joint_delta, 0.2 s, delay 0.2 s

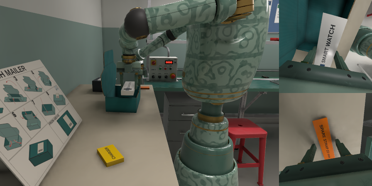R joints 49 70 -77 99 89 -74 51, 373 -417 21, 0 -1 -100, 4 -100 1, 64. L joints 83 11 -101 93 106 -94 22, 409 -2 120, 0 1 -100, -100 2 0, 55. Torso joints 385. Base. Camera 334 938 361, 2 -96 -28, -100 -3 1

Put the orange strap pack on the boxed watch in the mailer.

R500500500502499499502500 L482363520321512496448497
